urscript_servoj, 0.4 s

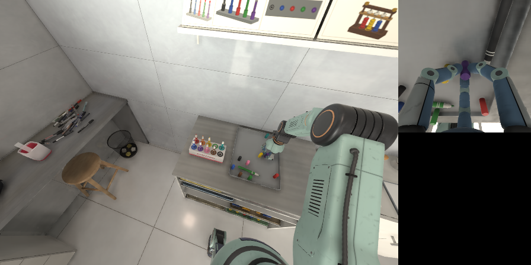R joints 5 53 86 0 35 113, 552 -54 39, 0 -1 -100, -48 -88 1, 12, tips 0 -13 146, 13 7 146, -13 7 146. Torso joints 302. Base. Camera 41 233 787, 58 19 -79, 31 -95 0
servoj([0.0904, 0.9247, 1.4994, 0.0063, 0.6145, 1.9780])
rq_move(234)
set_thumb([0.000, -0.013, 0.146])
set_index([0.013, 0.007, 0.146])
set_middle([-0.013, 0.007, 0.146])
set_torso([0.302])
set_base([0.000, 0.000, 0.0000])

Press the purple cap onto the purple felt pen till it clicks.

servoj([0.0864, 0.8553, 1.5426, 0.0140, 0.6278, 1.9672])
rq_move(255)
set_thumb([0.000, -0.001, 0.140])
set_index([-0.003, -0.001, 0.136])
set_middle([0.002, -0.001, 0.137])
set_base([0.000, 0.000, -0.0001])
